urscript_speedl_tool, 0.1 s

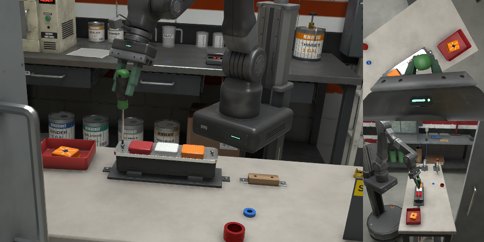R -133 313 1028, -22 91 -34, -84 -1 54, 33. Base. Camera 546, 2 36 93, 100 -5 0

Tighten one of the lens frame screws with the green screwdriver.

speedl(in_tool([0.000, -0.007, 0.000, -0.61, 0.00, 1.41]), a=5)
rq_move(202)
set_base([0.000, 0.000, 0.00])
